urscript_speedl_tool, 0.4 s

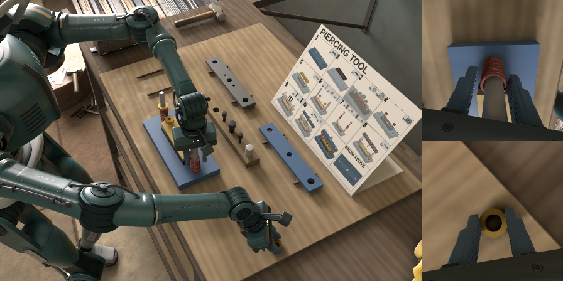R 159 1037 535, 50 87 -2, -5 1 -100, 30. L -50 975 762, 0 100 0, -98 0 -21, 37. Base. Camera 1065, 0 76 65, 100 1 0

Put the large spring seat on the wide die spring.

speedl(in_tool([0.004, -0.001, -0.011, 0.01, 0.00, 0.01]), a=5) # right
rq_move(255) # right
speedl(in_tool([-0.001, 0.002, -0.019, 0.00, 0.00, 0.00]), a=5) # left
rq_move(170) # left
set_base([0.000, 0.000, 0.000])
